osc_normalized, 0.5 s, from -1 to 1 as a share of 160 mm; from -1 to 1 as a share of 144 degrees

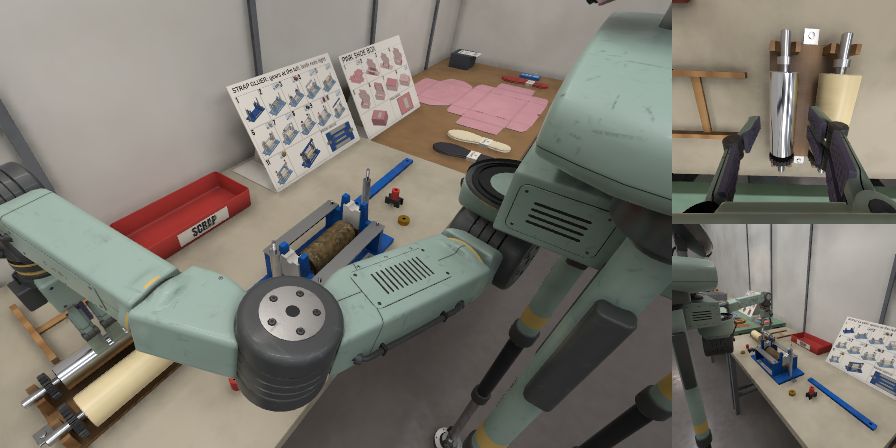R 681 423 893, 0 0 -100, -100 -2 0, 60. Base. Camera 195 463 1385, 44 -62 -65, -81 -59 3

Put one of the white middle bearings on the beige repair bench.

[-0.312, -0.574, 0.433, 0.001, 0.000, 0.128, 0.50, 0.000, 0.000, 0.000]
